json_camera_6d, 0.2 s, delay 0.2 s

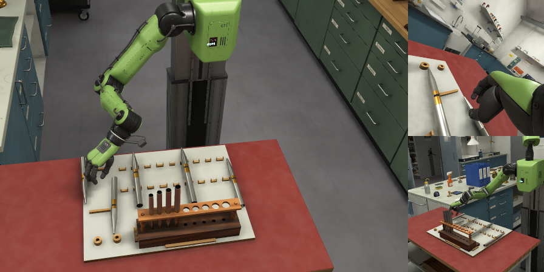R -356 141 1530, -26 78 57, -65 29 -70, 20, tips 14 29 124, 24 64 125, 6 64 125, -9 40 66. Base. Camera 2167, 6 -73 -68
{"arm": {"position": [-0.356, 0.141, 1.530], "rotation": [0.711, 0.553, -0.434, -0.654, 0.294, -0.697], "gripper": 0.020, "thumb": [0.014, 0.029, 0.124], "index": [0.024, 0.064, 0.125], "middle": [0.006, 0.064, 0.125], "ring": [-0.009, 0.040, 0.066]}, "base": [0.000, 0.000, 0.000]}

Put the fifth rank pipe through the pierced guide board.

{"arm": {"position": [-0.391, 0.129, 1.556], "rotation": [0.481, 0.636, -0.604, -0.843, 0.148, -0.516], "gripper": 0.020, "thumb": [0.014, 0.029, 0.124], "index": [0.024, 0.064, 0.125], "middle": [0.006, 0.064, 0.125], "ring": [-0.009, 0.039, 0.066]}, "base": [0.000, 0.000, 0.000]}
